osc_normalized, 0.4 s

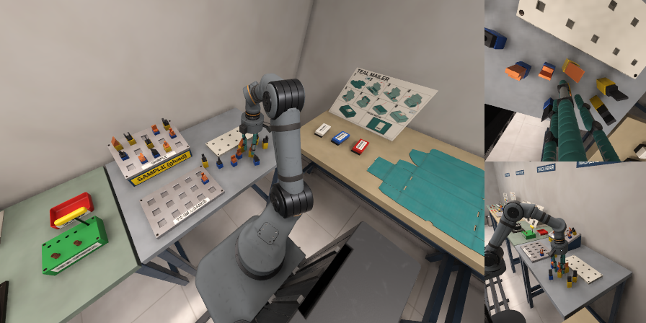R 442 -304 56, 0 0 -100, 93 -37 1, 41. Base. Camera 0 119 654, 51 -42 -75, -64 -77 0

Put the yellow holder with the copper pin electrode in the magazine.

[0.002, -0.002, -0.115, 0.000, 0.000, 0.000, 0.35, 0.000, 0.000, 0.000]
